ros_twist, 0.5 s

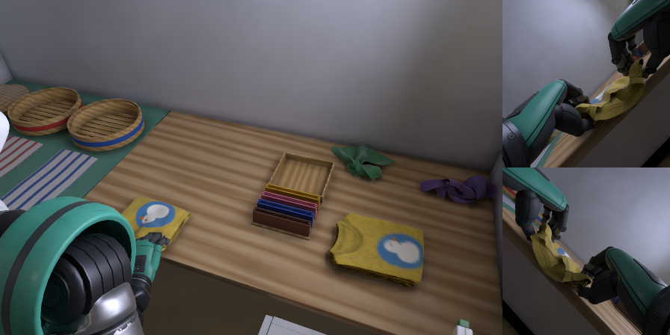R 328 -55 874, 74 14 -66, 61 30 74, 15, tips 15 28 124, 21 60 126, 4 56 126, -12 61 122, -28 60 109. L 338 73 877, 74 -15 -66, -60 30 -74, 18, tips 15 -28 125, 21 -62 125, 4 -60 125, -13 -61 122, -28 -60 109. Base. Camera -166 -540 1680, 71 29 -65, 35 -94 -3

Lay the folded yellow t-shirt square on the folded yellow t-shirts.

right_twist: {linear: {x: -0.008, y: -0.005, z: -0.009}, angular: {x: 0.00, y: 0.00, z: 0.00}}
right_gripper: {position: 0.000}
right_thumb: {thumb_x: 0.000, thumb_y: 0.016, thumb_z: 0.000}
right_index: {index_x: 0.000, index_y: -0.017, index_z: -0.002}
right_middle: {middle_x: 0.000, middle_y: -0.014, middle_z: -0.002}
right_ring: {ring_x: 0.000, ring_y: -0.018, ring_z: 0.000}
right_little: {little_x: 0.000, little_y: -0.016, little_z: 0.000}
left_twist: {linear: {x: -0.009, y: 0.005, z: -0.009}, angular: {x: 0.00, y: 0.00, z: 0.00}}
left_gripper: {position: 0.000}
left_thumb: {thumb_x: 0.000, thumb_y: -0.017, thumb_z: 0.001}
left_index: {index_x: 0.000, index_y: 0.016, index_z: 0.001}
left_middle: {middle_x: 0.000, middle_y: 0.016, middle_z: 0.001}
left_ring: {ring_x: 0.000, ring_y: 0.018, ring_z: 0.000}
left_little: {little_x: 0.000, little_y: 0.016, little_z: 0.000}
cmd_vel: {linear: {x: 0.000, y: 0.000}, angular: {z: 0.000}}
